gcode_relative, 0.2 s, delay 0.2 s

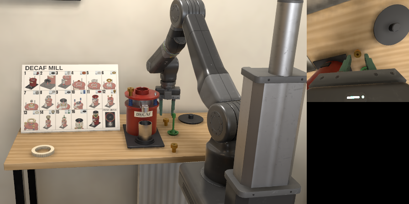R 655 64 63, 0 0 -100, -19 -98 0, 40. Base. Camera -926 435 652, 93 -18 -32, -18 -98 3

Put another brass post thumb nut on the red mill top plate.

G91 G1 X0.0 Y0.4 Z-3.0
